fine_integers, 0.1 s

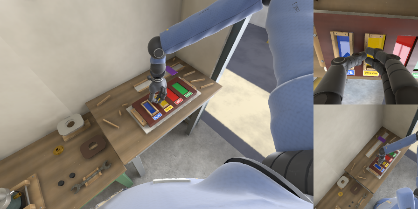R 650 -146 72, 0 0 -100, 44 -90 0, 0, tips 0 -8 175, 15 8 177, -15 8 177. Base. Head -13 53. Camera 129 -22 745, 58 -13 -80, -23 -97 0
65007,-14637,7225,-30569,-7095,-67,0,0,-818,17546,1517,789,17693,-1517,789,17726,0,0,0,-2276,9260

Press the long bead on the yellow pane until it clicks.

64973,-14618,6224,-30565,-7085,-67,0,0,-572,17457,1517,569,17615,-1517,398,17648,2,5,0,-2282,9236
